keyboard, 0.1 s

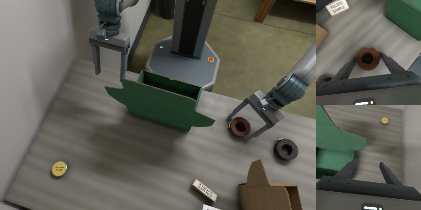R -183 711 418, -14 90 -42, -95 0 30, 90. L 336 867 257, -38 89 -25, -55 0 84, 101. Base. Camera 1686, 0 92 38, 100 0 0

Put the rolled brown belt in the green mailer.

L> x40
